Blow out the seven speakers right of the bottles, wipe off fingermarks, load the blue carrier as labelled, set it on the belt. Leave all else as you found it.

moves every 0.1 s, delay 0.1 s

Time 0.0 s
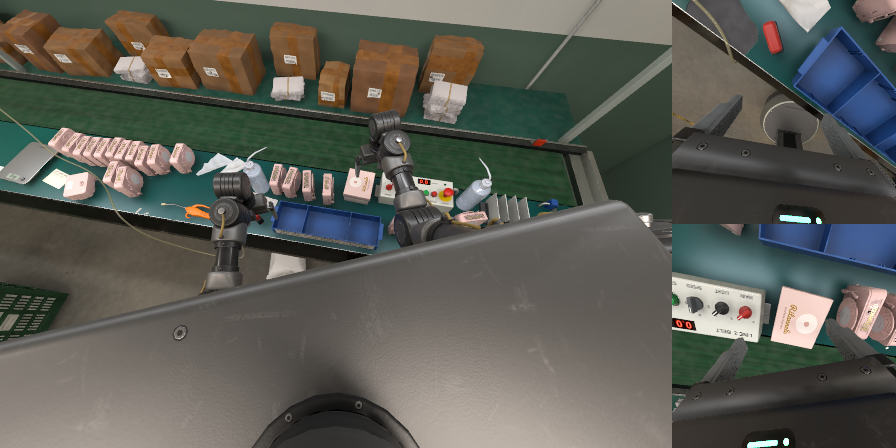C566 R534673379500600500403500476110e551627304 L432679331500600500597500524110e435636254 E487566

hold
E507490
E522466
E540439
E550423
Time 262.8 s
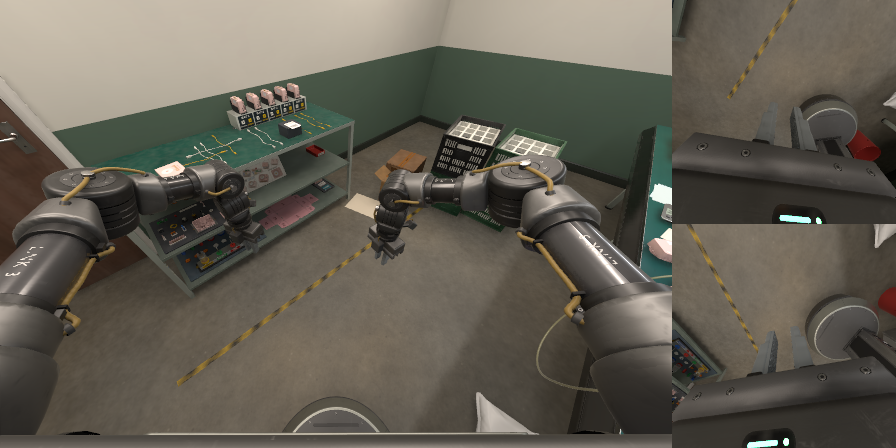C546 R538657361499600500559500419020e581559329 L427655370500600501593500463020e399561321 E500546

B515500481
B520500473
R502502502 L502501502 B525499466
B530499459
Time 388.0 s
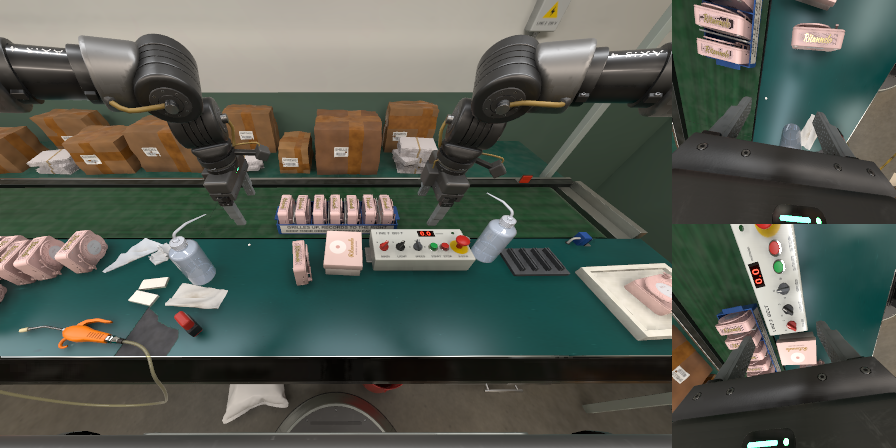C546 R556593355494599512501512401086e608512310 L444593354505599512501512401086e394510308 E500546

hold
hold
hold
hold
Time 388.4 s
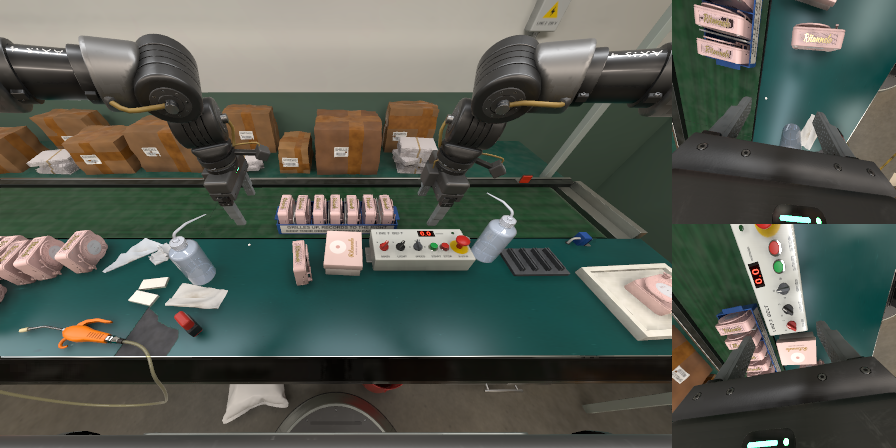C546 R556593355494599512501512401086e608512310 L444593354505599512501512401086e394510308 E500546

hold
hold
hold
hold
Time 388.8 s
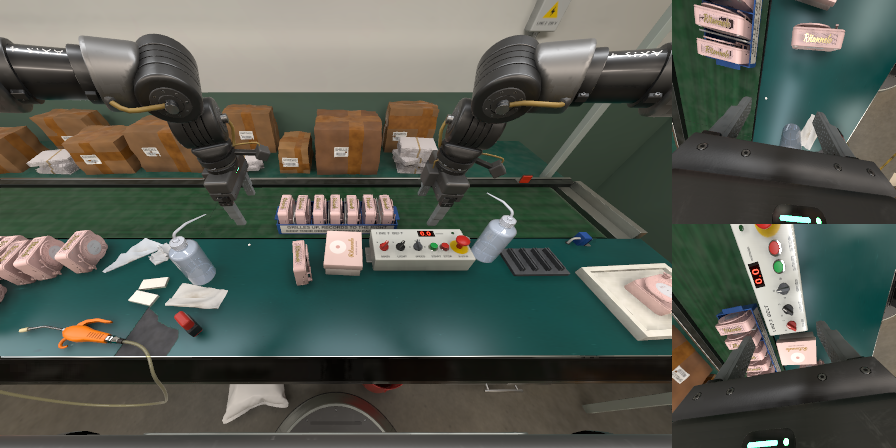C546 R556593355494599512501512401086e608512310 L444593354505599512501512401086e394510308 E500546

done
